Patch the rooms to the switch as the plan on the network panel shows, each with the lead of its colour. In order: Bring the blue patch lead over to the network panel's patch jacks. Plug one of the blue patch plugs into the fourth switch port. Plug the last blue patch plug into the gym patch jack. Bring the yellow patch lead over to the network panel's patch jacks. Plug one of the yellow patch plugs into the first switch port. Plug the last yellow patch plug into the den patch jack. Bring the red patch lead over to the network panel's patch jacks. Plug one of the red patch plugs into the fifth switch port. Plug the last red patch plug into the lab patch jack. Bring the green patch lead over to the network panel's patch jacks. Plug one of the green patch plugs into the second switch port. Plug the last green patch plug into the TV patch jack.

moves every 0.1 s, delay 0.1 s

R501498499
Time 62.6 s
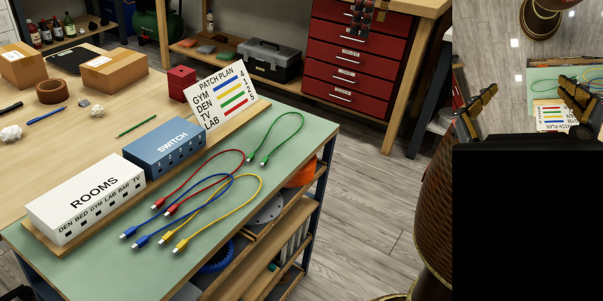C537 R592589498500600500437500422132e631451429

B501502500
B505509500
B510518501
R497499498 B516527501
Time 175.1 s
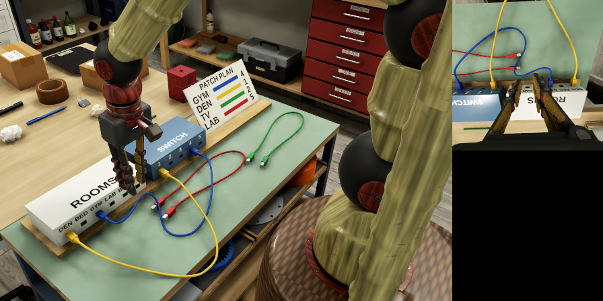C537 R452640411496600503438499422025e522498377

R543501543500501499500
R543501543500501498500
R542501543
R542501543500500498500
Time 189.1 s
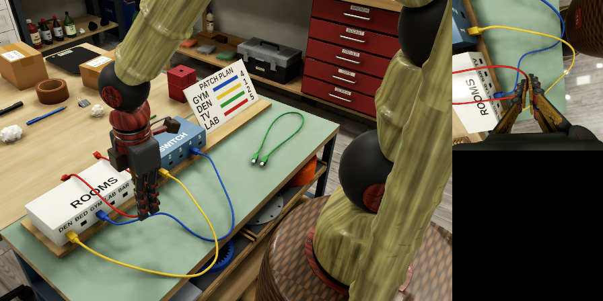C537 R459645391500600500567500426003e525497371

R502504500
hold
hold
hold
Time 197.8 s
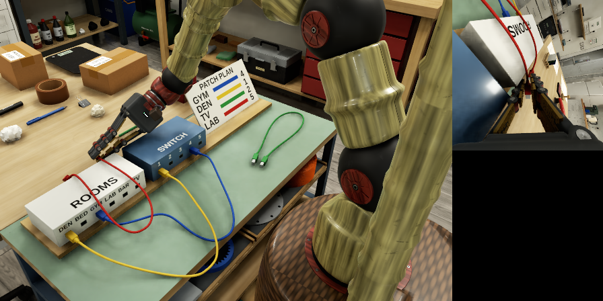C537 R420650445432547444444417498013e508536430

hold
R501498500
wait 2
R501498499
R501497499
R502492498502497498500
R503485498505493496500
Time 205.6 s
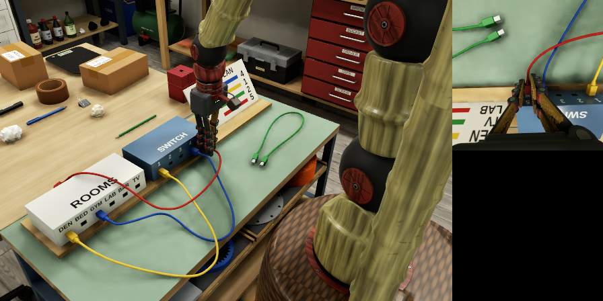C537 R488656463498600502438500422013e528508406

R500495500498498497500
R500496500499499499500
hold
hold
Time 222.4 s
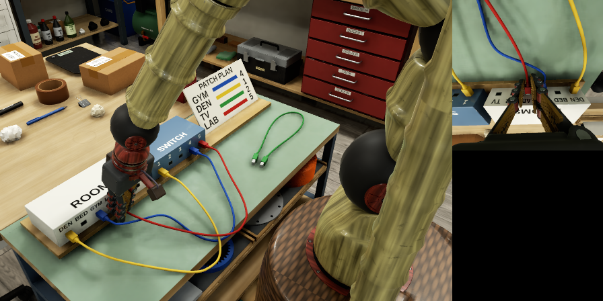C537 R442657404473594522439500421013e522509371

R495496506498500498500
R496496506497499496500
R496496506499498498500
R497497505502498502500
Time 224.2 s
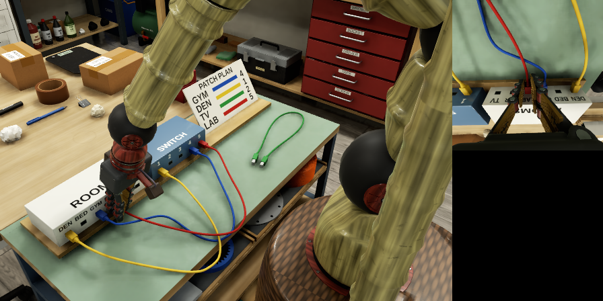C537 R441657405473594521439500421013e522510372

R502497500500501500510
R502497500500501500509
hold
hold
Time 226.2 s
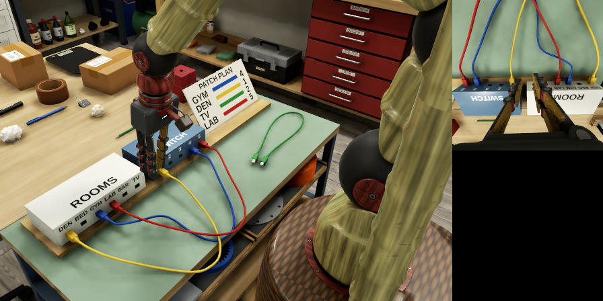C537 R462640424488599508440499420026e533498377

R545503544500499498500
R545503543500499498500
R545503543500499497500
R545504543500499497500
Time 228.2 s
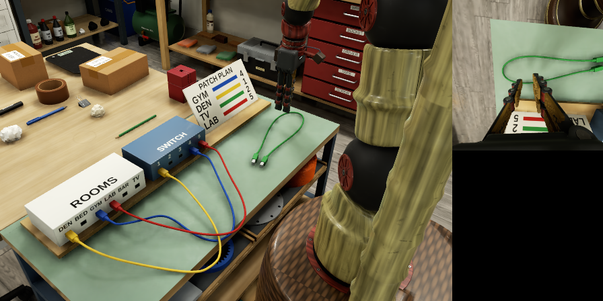C537 R546648509498600500448499415026e554515427

R523501522
R515500514501499499500
R508499505
Re500508502
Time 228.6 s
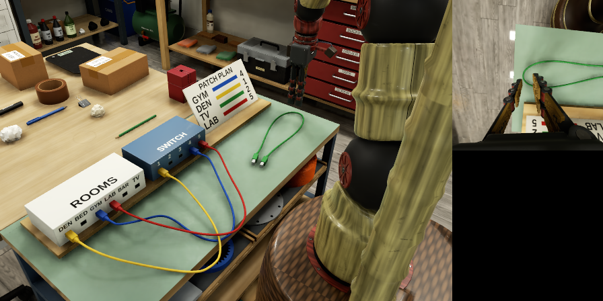C537 R555650519499600499449499414026e558520434

hold
R499498499
R499499500500500500503
R500503500
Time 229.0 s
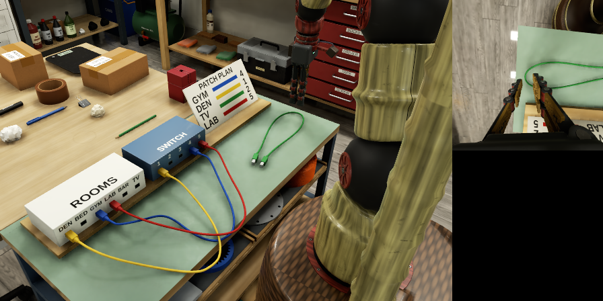C537 R556650520500600500449500414026e558520434

R500509500500500500507
R500516500
R499522500500500500508
R500522500
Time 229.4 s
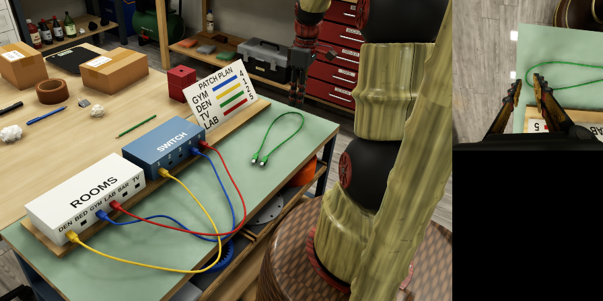C537 R556654520500600500449500414031e558523436

R500517500
R500509499
R500504498
hold
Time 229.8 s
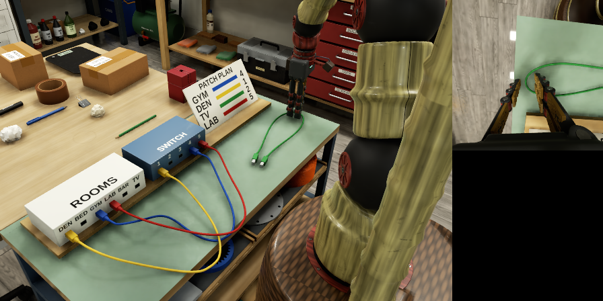C537 R556662521500600499449499414034e558527439

hold
hold
R500499499500500500466
hold
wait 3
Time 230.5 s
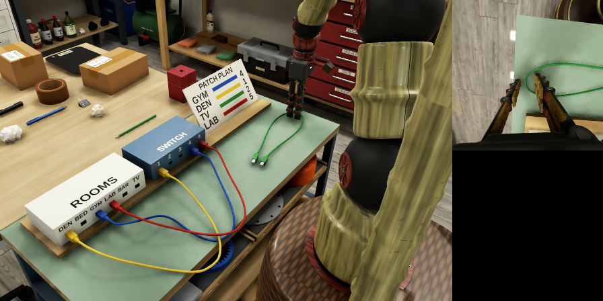C537 R556662521500600500449500414034e558527439

hold
hold
hold
hold
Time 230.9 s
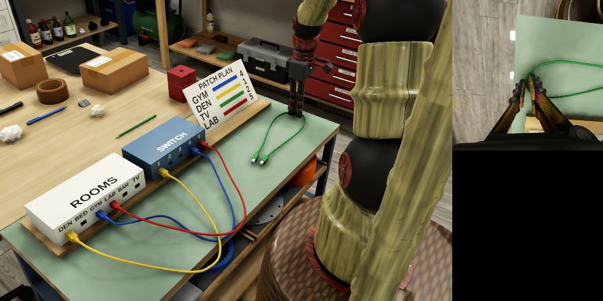C537 R556662521500600500449500414006e558527439

hold
hold
hold
hold
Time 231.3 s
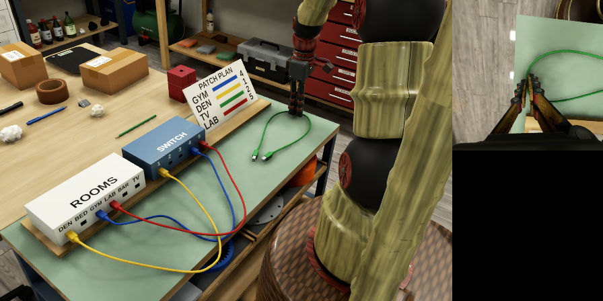C537 R556662521500600500449500414004e558527439

hold
hold
hold
R500497498
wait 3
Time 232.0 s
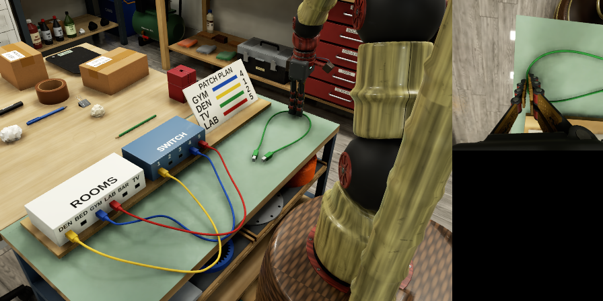C537 R556662520500600500449500414004e558527439

R498488496
R496475492
R493456486
R490445480
R486436473
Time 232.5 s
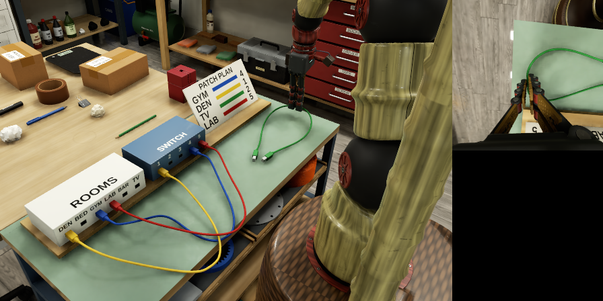C537 R554653518500600500449500414004e557521434

R483434467
R480433462499500500500
R478434459
R474440453
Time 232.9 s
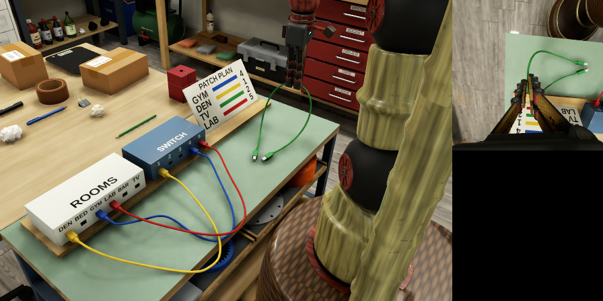C537 R548628505500600501449501414004e555505415

R472446447
R469452443
R468455441
R468462440
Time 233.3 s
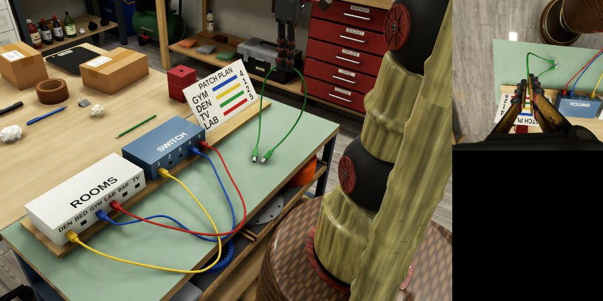C537 R537605485500600501449501414004e553493390

R469468441
R471470446
R474468453
R482461466
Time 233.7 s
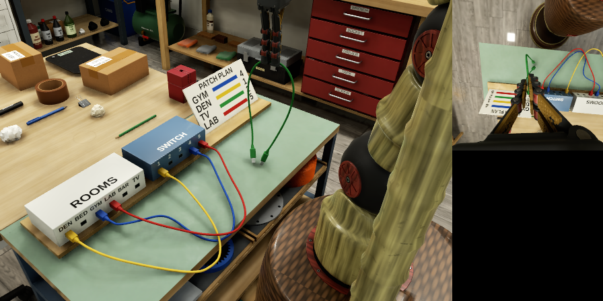C537 R524592462500600501449501414004e556488368

R490455480
R494456489499498500500
R495462493499495500500
R492466490499491500500
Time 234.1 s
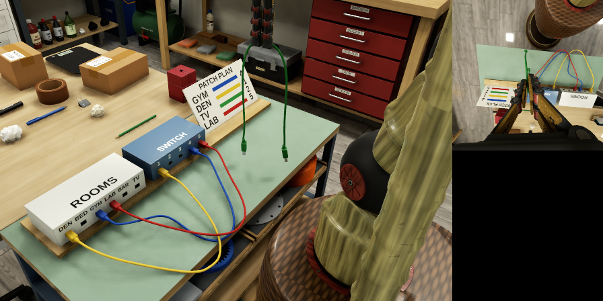C537 R519574451500600501451501413004e560486357

R489467487499487500500
R484476484500485500500
R478488483500483500500
R472496483500481501500
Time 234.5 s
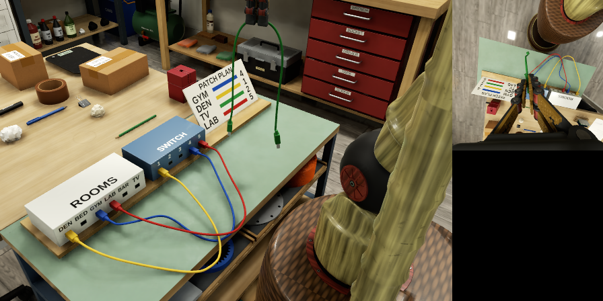C537 R513563446501600501467501405004e562485354

R466498484499480501500
R461499484499479501500
R455499483499478501500
R451499484500478501500
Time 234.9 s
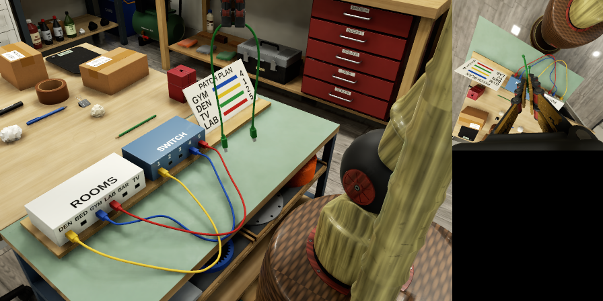C537 R501563440501600500492500400004e561485356

R447499487500478501500
R444499491500481501500
R442499495499483501500
R441499498499485501500
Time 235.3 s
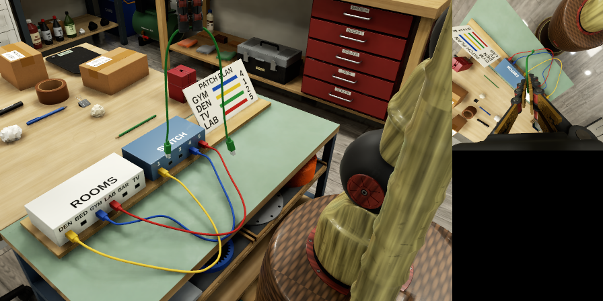C537 R479563434501600501522500402004e555485364

R441500499500486502500
R441500499500486502500
R441499499501486502500
R441499499501486502500
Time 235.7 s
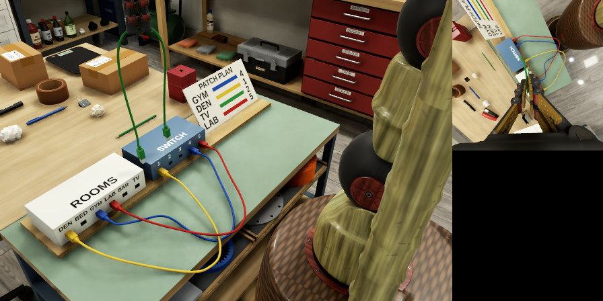C537 R454563433501600500542500409004e540487374

R441499499501486502500
R443499500500487502500
R446499500500488502500
R451500501500489502500
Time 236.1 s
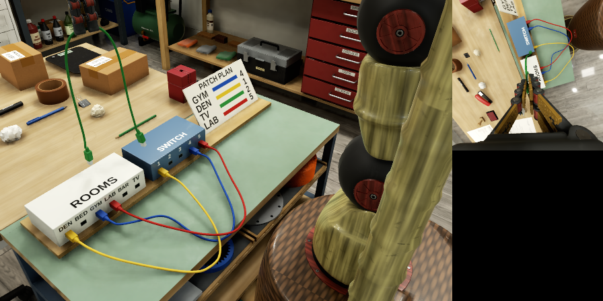C537 R430563432500600501559501419004e522492381

R456499500501489502500
R463499501501491502500
R468498500501492501500
R475499501500494501500
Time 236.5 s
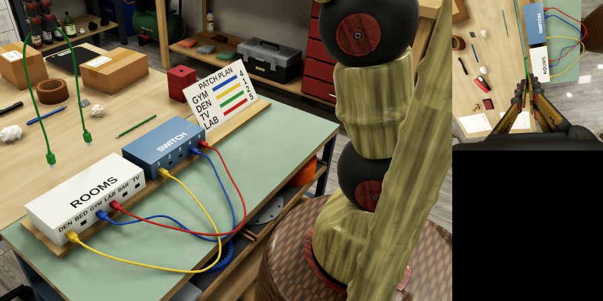C537 R410563432499600502571502429004e506499386

R480500500500495501500
R487505500500497501500
R492508500501498501500
R497508500
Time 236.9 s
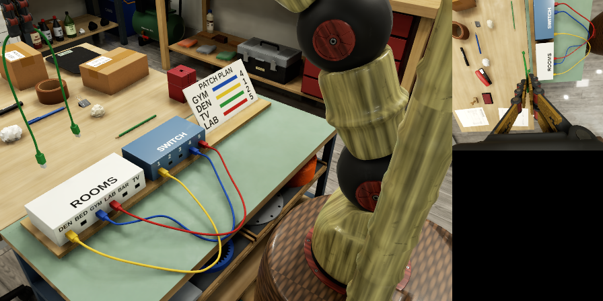C537 R401564432498600502576503435004e498504388

hold
hold
hold
R502498501
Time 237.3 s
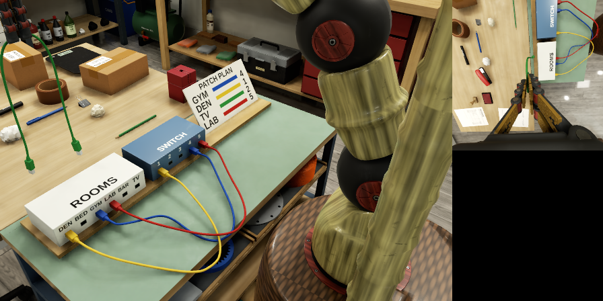C537 R400566431497600503576504435004e498505388

hold
R503498501
R503498502
R503498502
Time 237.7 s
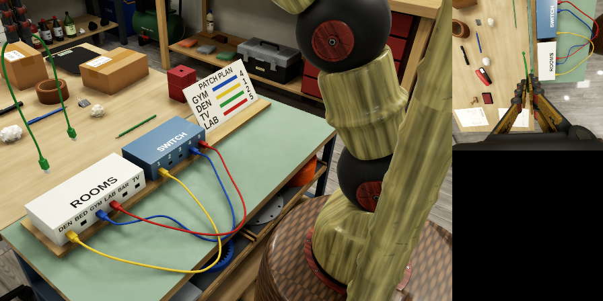C537 R400566432498600502576503435004e498505388

hold
hold
hold
hold
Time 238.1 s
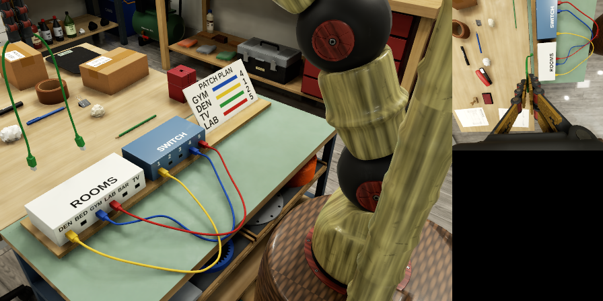C537 R400566432497600502576504435004e498505388

hold
R502504500
R502511501
R501522501
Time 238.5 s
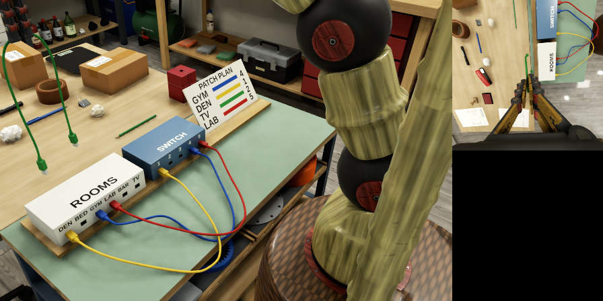C537 R400567432497600503576504435004e498505388

R500530501
R502535499
R506532496
R517524488500499500500
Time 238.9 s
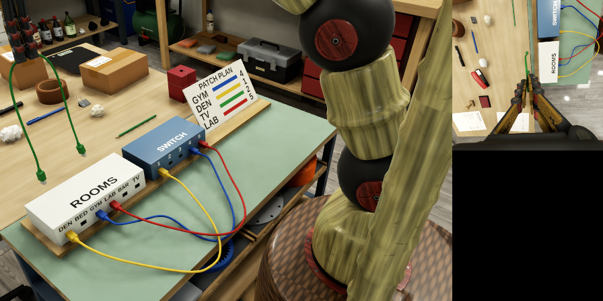C537 R400581432498600502576503435004e498506388

R527514480
R536507472499500500500
R541503468
R543506467499500499500
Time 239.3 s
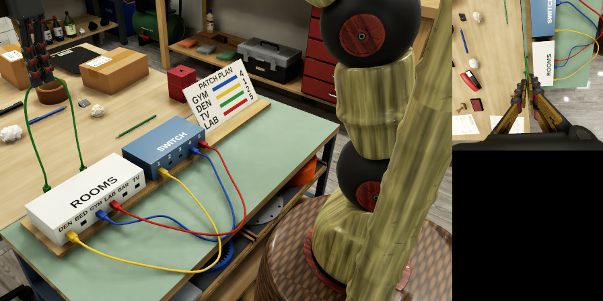C537 R409587425497600502576504436004e507500383

R542511466499500498500
R542517466498500498500
R542521466
R542526468
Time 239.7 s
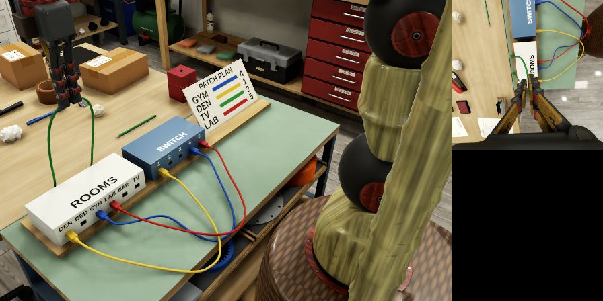C537 R426592411498600501576502436004e521494375

R540530469499500499500
R536535471
R533540474
R530543477
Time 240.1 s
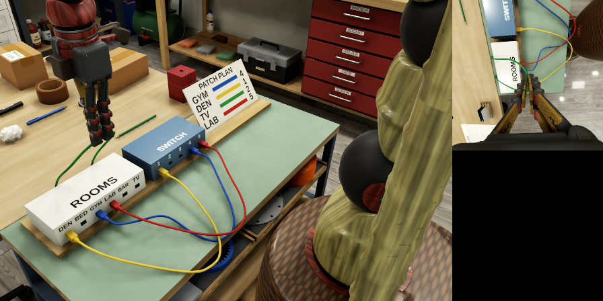C537 R442605399499600501576501436004e533491369

R526543480
R521543484
R517544487
R513542490
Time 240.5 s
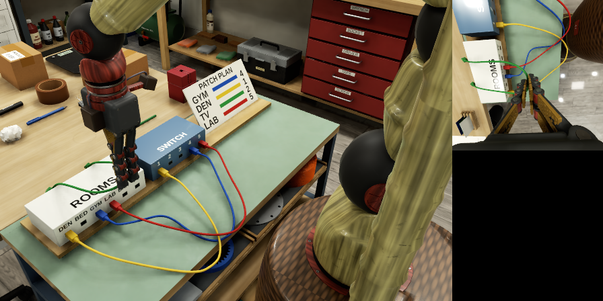C537 R453626390500600500576500436004e533494367

R510538493
R507532496
R505527497500500500500
R504519498
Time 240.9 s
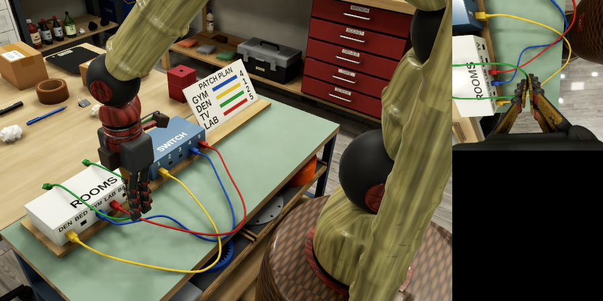C537 R456640387500600500576500436004e528497368

R502512499
R502505500
hold
hold
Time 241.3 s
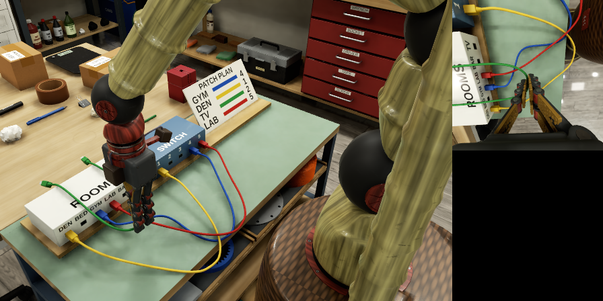C537 R457647387500600500576500436004e524499369

hold
hold
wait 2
R501498499
hold
